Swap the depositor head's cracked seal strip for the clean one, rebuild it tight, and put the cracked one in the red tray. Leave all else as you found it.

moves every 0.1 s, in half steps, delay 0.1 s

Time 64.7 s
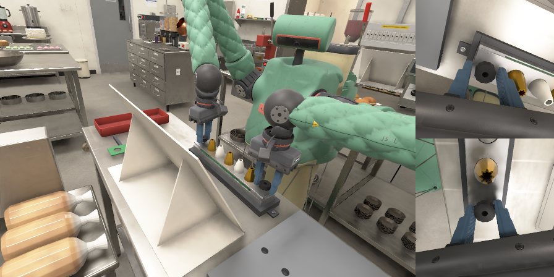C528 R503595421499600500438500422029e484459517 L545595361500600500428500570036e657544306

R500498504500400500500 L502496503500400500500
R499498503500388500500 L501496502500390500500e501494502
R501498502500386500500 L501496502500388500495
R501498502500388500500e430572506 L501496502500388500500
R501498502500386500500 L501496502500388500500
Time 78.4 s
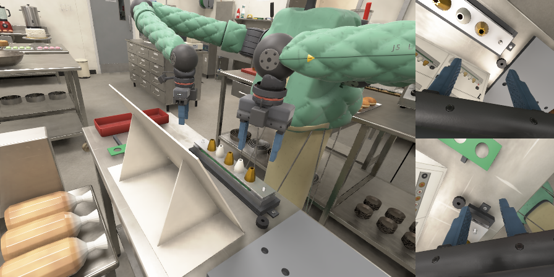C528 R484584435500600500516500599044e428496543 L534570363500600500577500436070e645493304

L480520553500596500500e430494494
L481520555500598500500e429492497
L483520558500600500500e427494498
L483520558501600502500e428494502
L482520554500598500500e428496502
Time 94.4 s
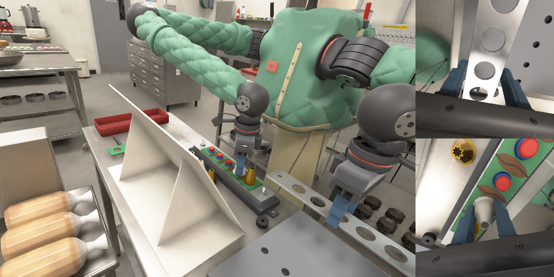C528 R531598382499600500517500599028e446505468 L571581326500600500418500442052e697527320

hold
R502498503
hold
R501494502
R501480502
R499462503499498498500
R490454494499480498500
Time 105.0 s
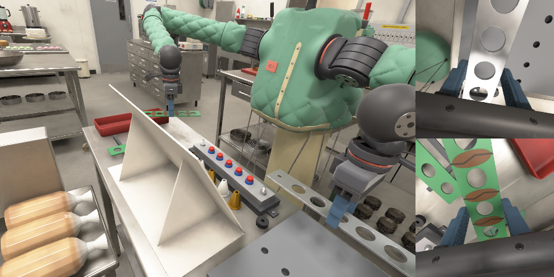C528 R467587462501600500479500598051e434500580 L571581326500600500418500442052e697527321

R433498584500460500500e540518595
R434496582500462500500
R439500579501464502500
R456510560501474502500
R475518533500486500500
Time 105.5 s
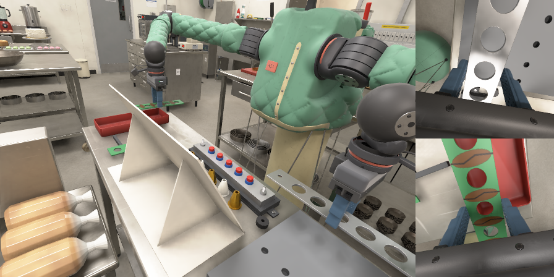C528 R449587484500600500445500583051e446506608 L571581326500600500418500442052e697527321

R489514513500492500500
hold
hold
hold
R485500490
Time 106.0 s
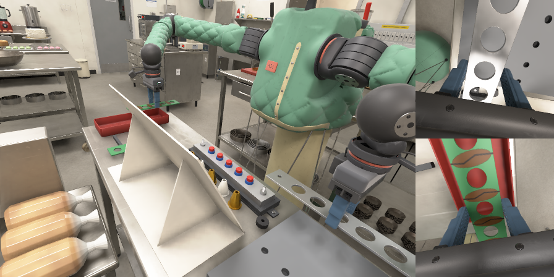C528 R445590488500600500439500579051e448509612 L571582326500600500418500442052e697527321

R463504475e476488458
R440510456500502500500e464486437
R427514445e460492426
R424526440e459498424
R435536450499500503500e465510430
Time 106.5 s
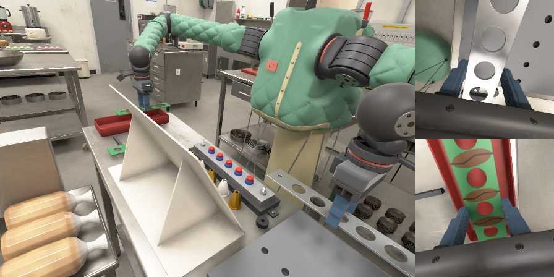C528 R433593479501600500439500580051e442506601 L571581326500600500418500442052e697527321

R461550472e474518446
R487560494e484522468
R500546504e491518484
R503528505498500501510
R501512502500500500509
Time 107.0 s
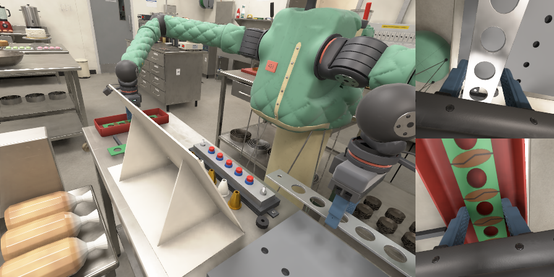C528 R424606472500600500439500580051e437510591 L571581326500600500418500442052e697527321

hold
hold
hold
hold
hold
hold
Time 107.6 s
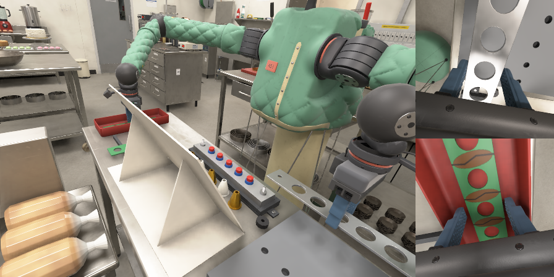C528 R424608472500600501439499580060e436511590 L571581326500600500418500442052e697527321

R499498503
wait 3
R500474504
R502448503498500501503
R508422498
R521410488e500466493
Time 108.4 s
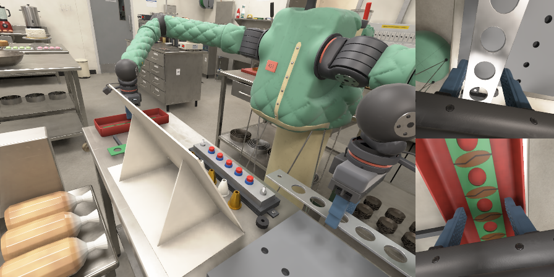C528 R424603472500600500440500580060e437509592 L571581326500600500418500442052e697527321

R547432466e489468465
R572466445e478478437
R585484435e473482425
R586486437499502498500e476484422
R589490438e476490417
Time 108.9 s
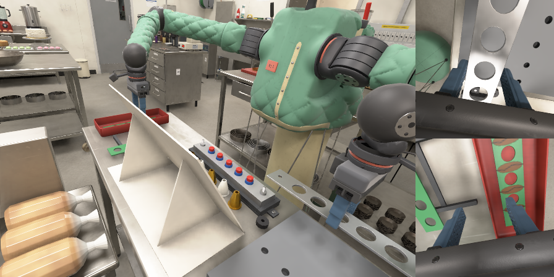C528 R438588461499600500440499580063e435502583 L571582326500600500418500442052e697527321

R587494439e477490407
R589496438
R582502442
R557516458
R528526480
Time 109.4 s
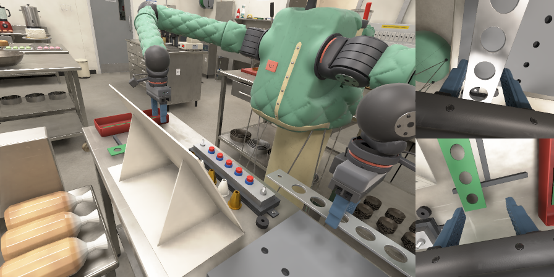C528 R462588443500600500440500580063e429498561 L571581326500600500418500442052e697527321

R510520497
hold
R502496503500500500500
hold
R499498498
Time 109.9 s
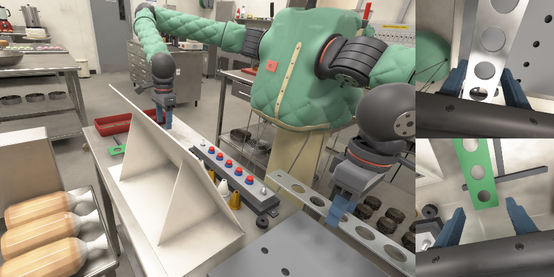C528 R465592440500600500440500580063e428501556 L571581326500600500418500442052e697527321

R482504489e498500480
R464512477
R442518459
R432526449
R438538452e493526447
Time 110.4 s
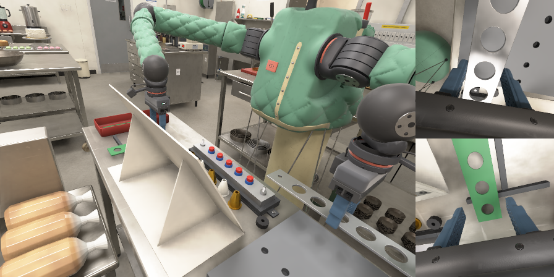C528 R458594435500600500440500580063e427502552 L571581326500600500419500442052e697527321

R452544465e494524457
R477538483
R495528499
R500514504
hold
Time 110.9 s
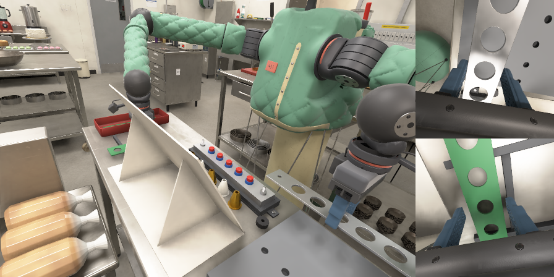C528 R448605426500600500440500580063e426507544 L571581326500600500418500442052e697527321

hold
R501498502500500500460
R501498502500500500460
R501498502500500500460
R500496504500500500460
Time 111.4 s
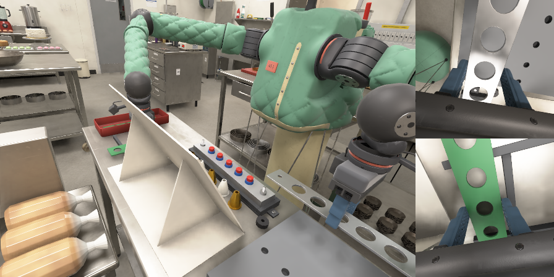C528 R448606426500600500440500580051e426508544 L571581326500600500418500442052e697527321

R500496504500500500490
R501498502500500500490
R501498502500500500490
hold
hold
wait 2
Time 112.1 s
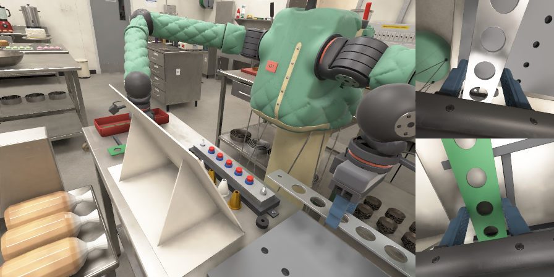C528 R448606426500600500440500580051e426508544 L571581326500600500418500442052e697527321

R502480503
R501462506
R502448515
R506440527e505474520
R514438533498510501500e507470524
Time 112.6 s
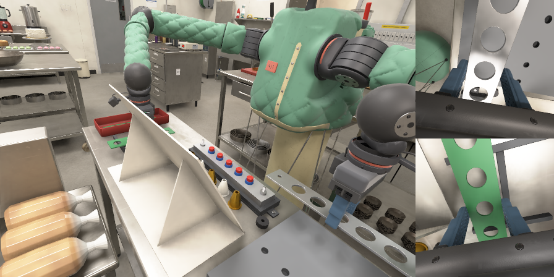C528 R448598429500600500440500580051e427505547 L571581326500600500418500442052e697527321

R527444535500526500500
R547462533500552500500
R566482527500576500500e502488499
R577494518500586500500e500488484
R580496512499588498500e500490475
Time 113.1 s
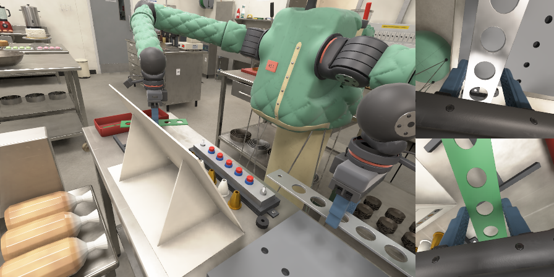C528 R460588436499600500481500598051e428498554 L571581326500600500419500442052e697527321

R585496495499580498500
R590496472499568498500
R591498450500554500500
R586498437500540500500e501494382
R580498431499530498500e508494380
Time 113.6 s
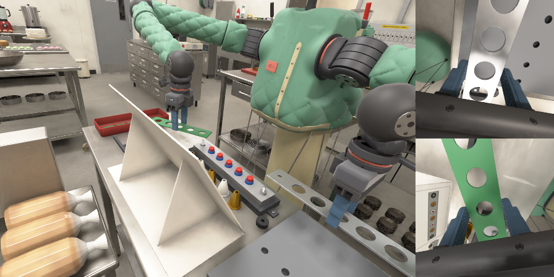C528 R483588429499600500544500590051e428495539 L571581326500600500418500442052e697527321

R580496431499528498500
R580496431499528498500
R579496432498526501500
R579496432498526501500e529502382
R579498432499526498500e531502390
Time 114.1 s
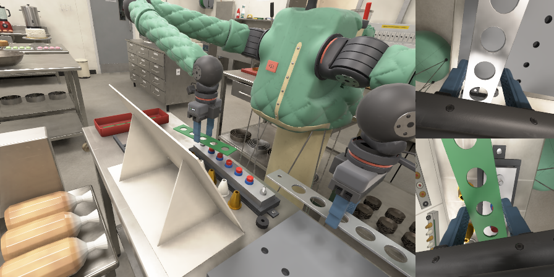C528 R505588409499600500566500575051e432494507 L571581326500600500418500442052e697527321

R578496430499528498500e537504391
R579496432498528501500
R559510450498520501500
R533530474499510498500
R512536493499504498500
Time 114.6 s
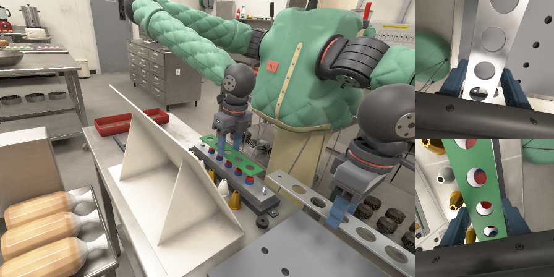C528 R524590392500600500581500559051e441494481 L571582326500600500418500442052e697527320

R503528501
R501516502
hold
hold
hold
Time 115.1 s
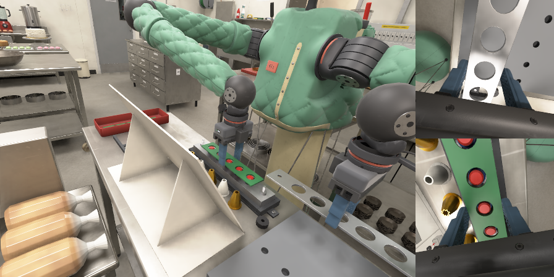C528 R524596391500600500582500558051e442499477 L571581326500600500418500442052e697527320

hold
R499498503
R499502503
R499504503
R499506503
R501508502
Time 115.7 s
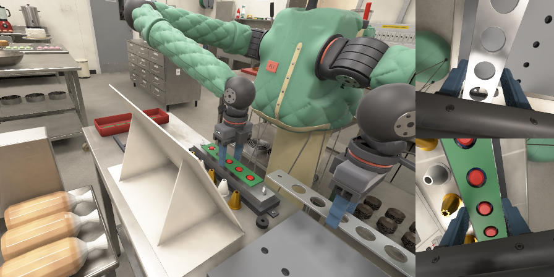C528 R524597391500600500582500558051e442499477 L571581326500600500418500442052e697527320

R502508503
R500508504
R499508503
R501506502
R501496502
